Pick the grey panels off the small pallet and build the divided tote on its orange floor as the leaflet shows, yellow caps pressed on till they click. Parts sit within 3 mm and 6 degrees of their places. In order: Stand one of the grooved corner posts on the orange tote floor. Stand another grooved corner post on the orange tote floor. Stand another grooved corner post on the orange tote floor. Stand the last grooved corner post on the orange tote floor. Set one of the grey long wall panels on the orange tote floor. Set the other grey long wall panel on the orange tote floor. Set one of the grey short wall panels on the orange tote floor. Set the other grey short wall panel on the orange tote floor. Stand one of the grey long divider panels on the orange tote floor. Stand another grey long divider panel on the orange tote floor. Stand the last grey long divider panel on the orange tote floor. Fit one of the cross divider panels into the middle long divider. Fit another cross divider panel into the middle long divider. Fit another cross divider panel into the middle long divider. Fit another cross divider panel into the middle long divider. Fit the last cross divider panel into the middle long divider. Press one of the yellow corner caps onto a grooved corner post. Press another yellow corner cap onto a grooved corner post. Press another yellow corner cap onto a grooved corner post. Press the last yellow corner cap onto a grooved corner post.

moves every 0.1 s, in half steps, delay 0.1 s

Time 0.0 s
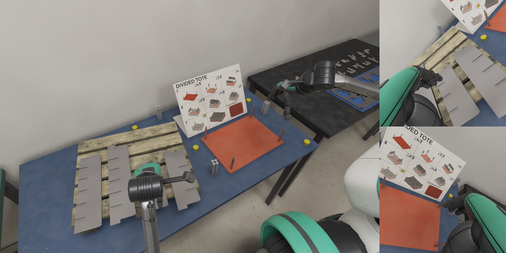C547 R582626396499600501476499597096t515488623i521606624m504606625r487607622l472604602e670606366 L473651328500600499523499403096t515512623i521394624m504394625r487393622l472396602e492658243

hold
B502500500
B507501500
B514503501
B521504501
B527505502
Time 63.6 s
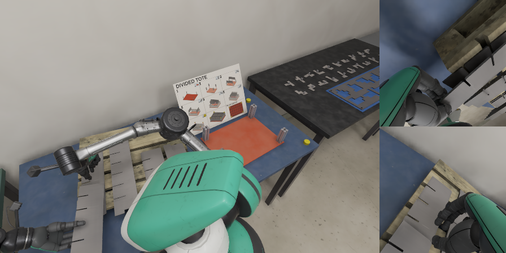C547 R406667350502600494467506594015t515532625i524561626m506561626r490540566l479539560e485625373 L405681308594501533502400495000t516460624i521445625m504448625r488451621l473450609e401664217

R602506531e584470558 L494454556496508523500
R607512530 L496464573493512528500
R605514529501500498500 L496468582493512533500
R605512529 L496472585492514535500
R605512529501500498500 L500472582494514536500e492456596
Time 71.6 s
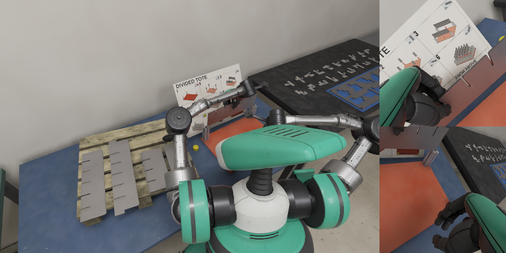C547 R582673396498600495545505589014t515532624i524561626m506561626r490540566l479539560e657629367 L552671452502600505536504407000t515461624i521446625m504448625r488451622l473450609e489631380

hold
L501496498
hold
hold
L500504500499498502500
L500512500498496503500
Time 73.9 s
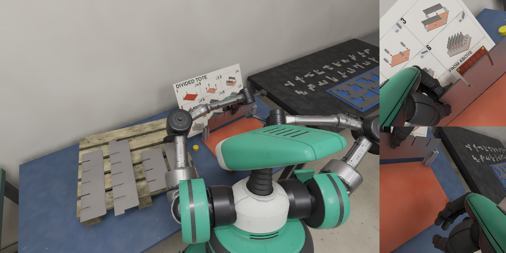C547 R582673396498600495545505589014t515532624i524561626m506561626r490540566l479539560e657629367 L552682452500600504537504407000t515461624i521446625m504448625r488451622l473450609e489636382

L501518498
L501518498e498500499
L501520498
L501532498
L501544498
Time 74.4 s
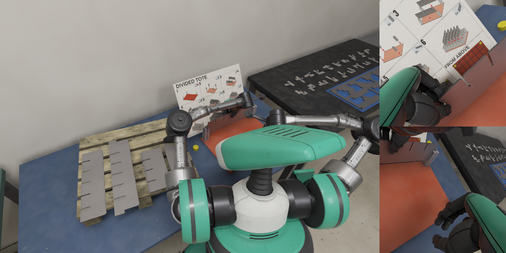C547 R582673396498600495545505589014t515532624i524561626m506561626r490540566l479539560e657629368 L552688452500600505537504407000t515461624i521446625m504448625r488451622l473450609e489637382

L498538499
L500524500
L500510500
L501502498
hold
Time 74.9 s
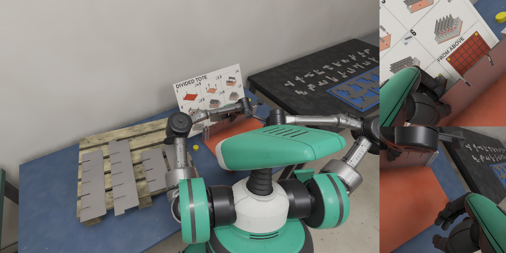C547 R582673396498600495545505589014t515532624i524561626m506561626r490540566l479539560e657629368 L552695453500600505537504407000t515461624i521446625m504448625r488451622l473450609e488641384

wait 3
Lt500495498i500503499m500502499r500501500
L500500500t500501500i500501500m500501500r500501500
Li500499500m500499500r500499500l500499500
Lt500501500i500498500m500498500r500498500l500498500
Lt500502500i500497500m500497500r500497500l500497500
Lt500503500i500497500m500497500r500496500l500496500
Li500497500m500495500r500494500l500494500
Lm500495500r500493499l500492500
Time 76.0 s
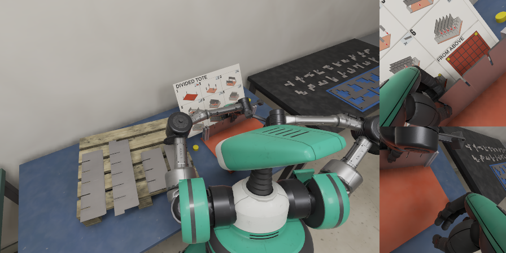C547 R582673396498600495545505589014t515532624i524561626m506561626r490540566l479539560e657629368 L552695453500600504537504407005t515464625i521442625m504445626r488448622l473447609e488641384

Lr500494500
Lr500496500l499496500
L500480500t500504500i500496500m500496500r500494500l499494500
L500446500
L500418500r500497500e506462490
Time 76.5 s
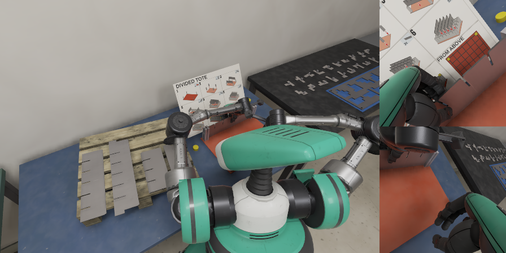C547 R582673396498600495545505589014t515532624i524561626m506561626r490540566l479539560e657629368 L552694453500600504537504407012t515466625i521440625m504440625r488439622l473438609e488641384

L499410497
L499410497
L500410500
L500408500
L500406500e519462486
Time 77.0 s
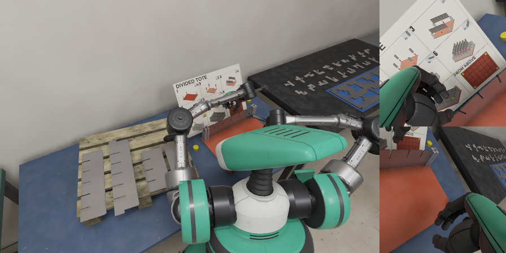C547 R582673396498600495545505589014t515532624i524561626m506561626r490540566l479539560e657628367 L552672452501600504537504407018t515469625i521437625m504437626r488436622l472434609e490632381

L501426498e517468486
L501460498
hold
L499500502
hold
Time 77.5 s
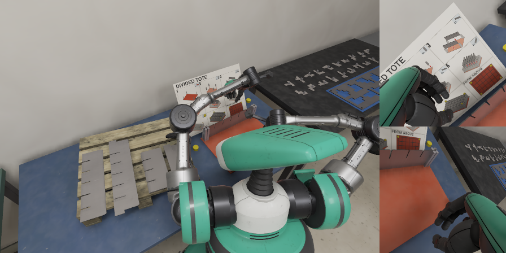C547 R582673396498600495545505589014t515532624i524561626m506561626r490540566l479539560e657628367 L552658452501600504537504407018t515469625i521437625m504437626r488436622l472434609e493627378

B500501502
B500504510
B500508521
B500512533
B499516544
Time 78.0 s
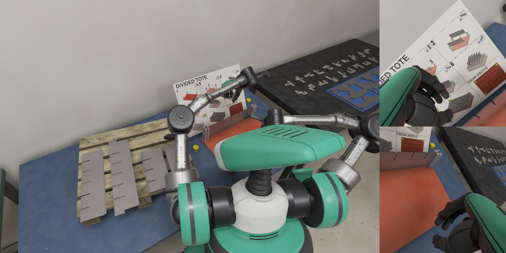C547 R578673397498600495543506590014t515532624i524561626m506561626r490540566l479539560e653628370 L547658452500600504540504408018t515469625i521437625m504437626r488436622l472434609e489626377

B499520554
B499523563
B498526570
B498528576
B498529580
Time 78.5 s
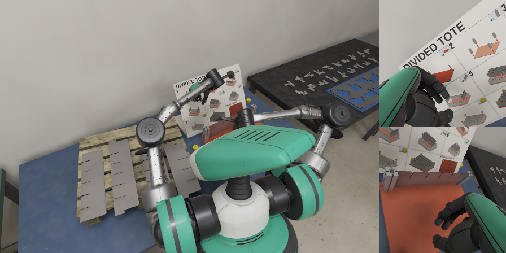C547 R546673398499600495524506597014t515532624i524561626m506561626r490540566l479539560e625628386 L504658445500600504557504418018t515469625i521437625m504437626r488436622l472434609e463626360

B498530583
B497531583
B498530582
B498529579
B498527574
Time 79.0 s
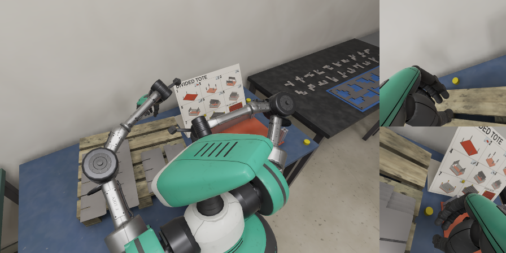C547 R501673387501600495495505600014t515532624i524561626m506561626r490540566l479539560e580628399 L447658421499600504578504438018t515469625i521437625m504437626r488436622l472434609e433627327

B498525567
B499522559
B500519550
B500514540
B499510529
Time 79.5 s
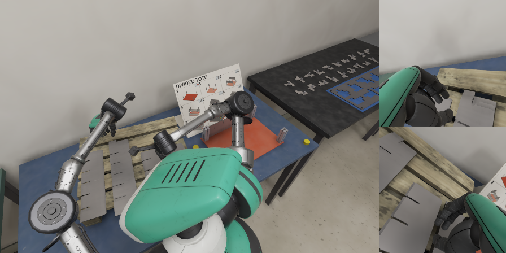C547 R469673370502600495472505596014t515532624i524561626m506561626r490540566l479539560e543628400 L409658390498600504591504458018t515469625i521437625m504437626r488436622l472434609e416627296

B499506517
hold
hold
hold
hold
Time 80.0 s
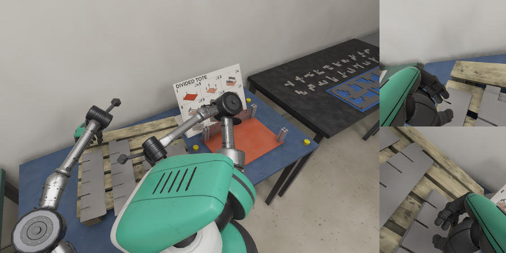C547 R462673364502600495467505594014t515532624i524561626m506561626r490540566l479539560e534628398 L401658381497600504593504463018t515469625i521437625m504437626r488436622l472434609e413627287

hold
hold
hold
L494504474499496486500t500501500m500499500r500499500l500499500
L486508447500490470500t500505500i500496500m500495500r500495500l500495500
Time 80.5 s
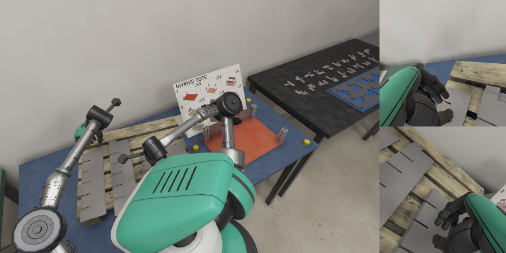C547 R462673364502600495467505594014t515532624i524561626m506561626r490540566l479539560e534628398 L401658381497600504593504463018t515469625i521437625m504437626r488436622l472434609e413627288

L479510431501488462500
L480510429499488461500r500497500l500497500
L483510431499488461500
R494500503 L483510431499488461500i500499500e464518441
R457498512 L483510431499488461500
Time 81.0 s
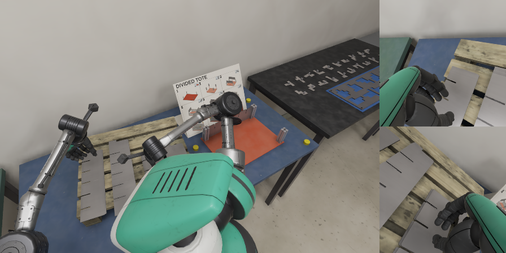C547 R462673364502600495467505594014t515532624i524561626m506561626r490540566l479539560e534628398 L398661366527596505593476472027t515474625i521433625m504432626r488431622l473430609e402631275

R417496522 L481510430499490461500
R393494528 L481514430499490461500
R389496532e425488483 L481514430499488461500
R389494532 L483512431499488461500
R390494530 L484512430499488461500
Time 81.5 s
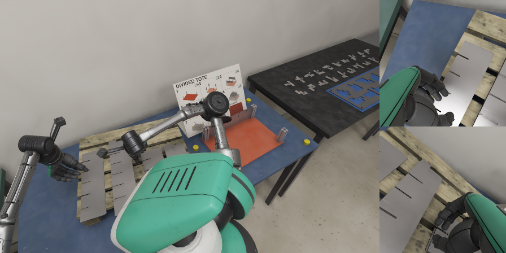C547 R442672370503600495467506594014t515532624i524561626m506561626r490540566l479539560e520627397 L395664349557582510582445481027t515474625i521432625m504432626r488431622l473430609e394639259

R390494530 L484514430498490462500
R390494530 L483514431498490462500
R390494530 L485514432499490461500
R391496531 L487514436500490463500e498526442
R392496529 L491508458499494477500
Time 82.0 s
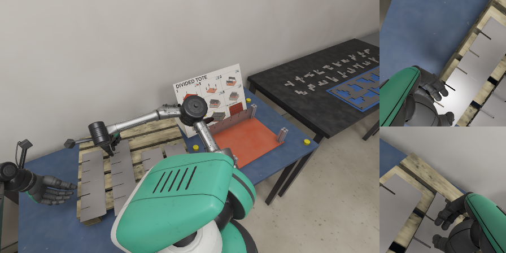C547 R414671379503600495467506594014t515532624i524561626m506561626r490540566l479539560e500627390 L392666331580558517560421488027t515474625i521432625m504432626r488431622l473430609e391648244

R398498528503502504500
R416510524
R439526519 L502500501
R464538512
R481544505
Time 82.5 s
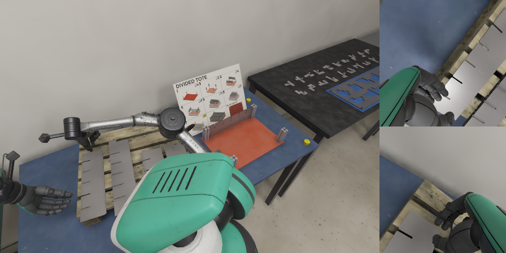C547 R391673385503600495468506594014t515532624i524561626m506561626r490540566l479539560e482632378 L391667326585549519552415490027t515474625i521432625m504432626r488431622l473430609e391649239

R493532501
R498512499
hold
hold
hold
hold
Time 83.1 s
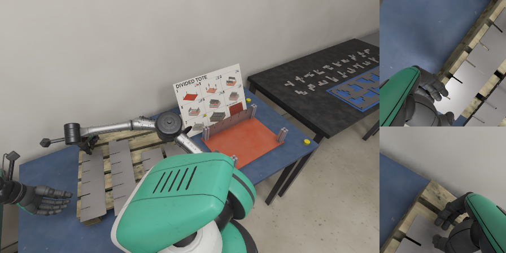C547 R388679386502600496467505594014t515532624i524561626m506561626r490540566l479539560e480635378 L391667326585550519552415490027t515474625i521432625m504432626r488431622l473430609e391649239

L500500500
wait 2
R495520513 L502508476499494486500
R490538526 L502518451500490470500
R490536522 L501524436500488463500
R497518505500498500500 L503522437500488463500
R507504488 L505522441500490463500
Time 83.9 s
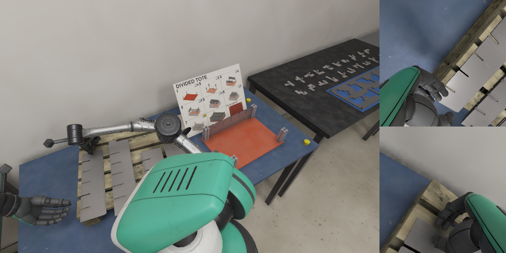C547 R386685390502600496467505594014t515532624i524561626m506561626r490540566l479539560e479638379 L392670319590535524538408492027t515474625i521432625m504432626r488431622l473430609e392654231

R512504475500500500500 L506526444499490465500
R514504458 L504530452500490468500
R519504444t500498501 L506534460499492472500
R521504436e504484497 L508542473501494478500
R524506436t500497501 L511550488501496482500
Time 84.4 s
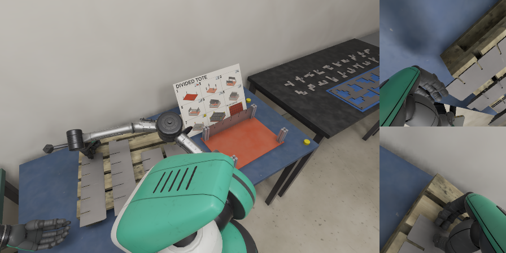C547 R389685382501600496467504594012t515534624i524561626m506562626r490540566l479539560e481636380 L393676306594508533510401495027t515474625i521432625m504432626r488431622l473430609e395660218

R524506436m500499499 L512560507500498488500
R524506436t500496501 L511562517
R522506435i500500499 L507542516
R523506433t499495501
R523506433497500496500
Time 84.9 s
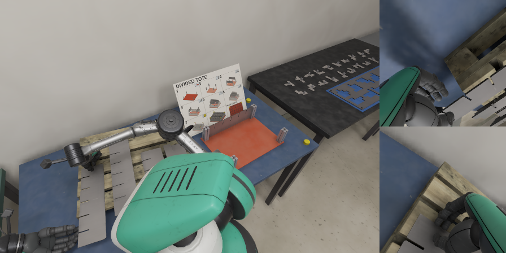C547 R394685366501600496467504594012t515535624i524561625m506562625r490540566l479539560e482633378 L396690306594500535502400495027t515474625i521432625m504432626r488431622l473430609e396665216

R525506434t499494502
R524506436i500500501
R522506439
R514506458t499493501m500499500
hold
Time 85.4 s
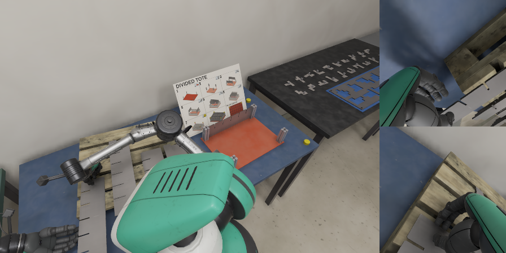C547 R400685351502600494467506594012t515535624i524561626m506561625r490540566l479539560e480631375 L396690306594500535502400495027t515474625i521432625m504432626r488431622l473430609e396665216

Rt500493501
hold
L503500502t500497500i500503500m500503500r500503500l500503500
Rm500501500 L517500510i500502500m500501500r500504500l500504500e500492500
L533500518t501492498i500504499m500502499
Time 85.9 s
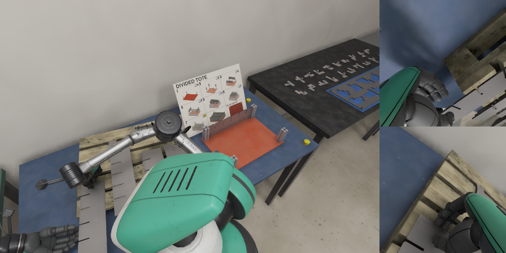C547 R401685349502600494467506594013t515532624i524561626m506561625r490540566l479539560e479631375 L396690307594500535502400495026t515474625i521433625m504433626r488432622l473430609e396665216

L542496523500502500500t500499500i500501500m500501500
L541498521t500497499i500502499m500502499
L527498513t500494498i500504499m500503499
Lt500501500i500499500m501500500
Ri500500499 L500500500t500499500i500500501m500500501
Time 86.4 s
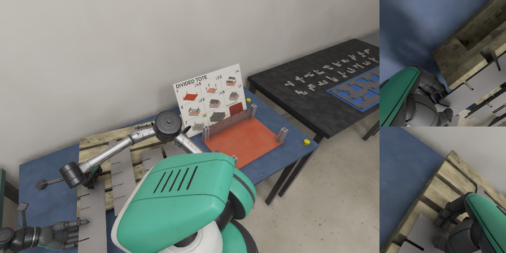C547 R401685349502600494467506594014t515532624i524561626m506561625r490540566l479539560e479631375 L405690311594500534502400495015t515467623i521437624m504436624r488435622l473433609e396664217

Lt500504502i500499501m500500501r500502500l500502500
Lt500499501i500503500m500504500r500505500l500505500
Rt500496501 Lt500498501i500505500m500505500r500505500l500505500
Lt500496500m500505500r500505500l500505500
Lt500495500i500504500m500505500r500505500l500505500
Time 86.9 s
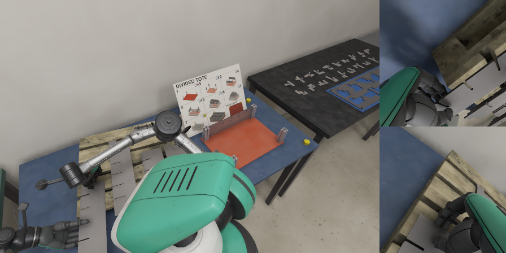C547 R401685349502600494467506594014t515532624i524561625m506561625r490540566l479539560e479631375 L405690311594500534502400495013t515467624i521439625m504439625r488440622l473438609e396664217

Ri500500501 Lt500495500i500505500m500505500r500505500l500505500
Lt500496500i500505500m500505500r500505500l500505500
Rt500496501 Lt500501500i500505500m500505500r500505500l500505500
Lt500498500i500503500m500501500r500504500l500504500
Lt500494498i500502499m500500499r500503500l500503500
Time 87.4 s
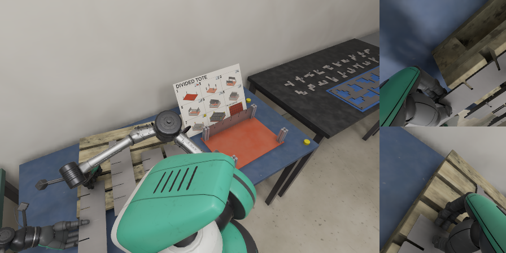C547 R401685349502600494467506594014t515532624i524561626m506561625r490540566l479539560e479631375 L405689311594500534502400495002t515463625i521446626m504447626r488447622l472445609e396664217

Lt501489496i500503498m500501498
Lt501487496i500504498r500502499
Rt500497501i500500499 Lr500503498
R501498498t500494501i500503499m500503500
R501462503t500493501i500504500 Lm500502500
R500422509t499500500i500501500m500499500 L498496499r501503499
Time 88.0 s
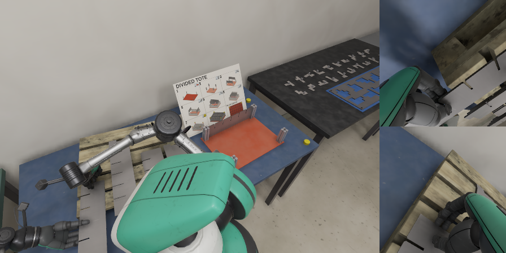C547 R401685348502600494467506594016t515531625i524561625m506562625r490540566l479539560e479631375 L405689311594500534502400495000t515461624i521447625m504447624r487449622l473448609e396664217

R505408519t500510498i500497500m500496499r500500499l500500499 L497474498l500501500
R518422529t501515496i499494499m500495498r500500497l500500497 L494452499m500502499
R543454547t501502499i500501500m500501500r500500501l500499500 L494440506499502502500i499506498
R565486561t500496501i500501501m500501501l500500501 L498442515498506508500t500490496
R579506571r500500502 L507452533496510516500i499507497
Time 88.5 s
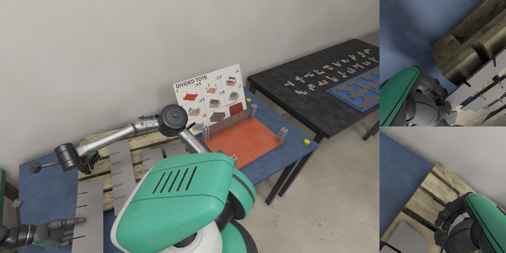C547 R404667354502600495467506594007t516538623i523560625m506560624r490540564l478539558e486624377 L404682311594501534502400495000t516460624i521445626m504447625r488450622l473449609e395663218

R584512576 L515462552495514525500
R584514576 L521468562495516529500e480468573
R585514574 L523470565494516531500
R585512574e598516545 L524472564496518532500
R585512574e599518536 L527474563498518533500
